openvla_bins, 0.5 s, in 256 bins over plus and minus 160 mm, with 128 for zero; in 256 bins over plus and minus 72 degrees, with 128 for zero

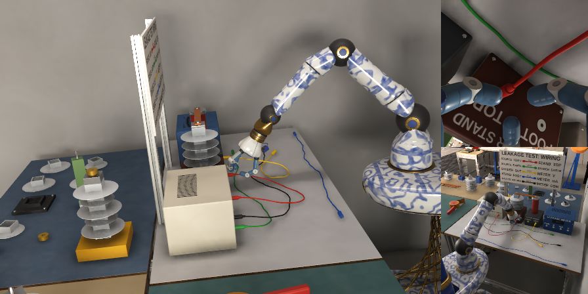R 57 93 1852, -49 82 29, 21 43 -88, 31, tips 0 -22 133, 19 11 132, -24 10 134. Base. Camera 787, -9 -94 -34

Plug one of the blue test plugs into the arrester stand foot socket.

140 106 121 128 128 128 51 128 128 128 128 128 128 131 128 127 128 128 128
